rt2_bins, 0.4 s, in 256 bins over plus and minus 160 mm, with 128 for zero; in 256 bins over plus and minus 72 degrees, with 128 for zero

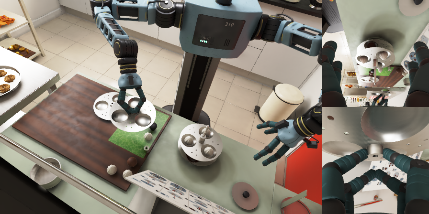R 504 -292 190, 66 25 -71, -35 94 0, 17, tips 18 -17 130, 19 17 130, -19 5 127, -19 -5 127. L 566 170 190, -10 -37 -93, 97 -26 0, 112, tips 19 66 131, 19 -66 131, -19 -66 131, -19 66 131. Base. Camera 973 -187 776, -65 -1 -76, -12 99 9

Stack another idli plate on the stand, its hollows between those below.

0 134 217 149 128 128 153 249 128 128 128 128 128 128 128 128 128 128 128 128 128 128 128 128 128 128 0 128 128 128 128 128 128 128 128 128 128 128 128 128 128 128
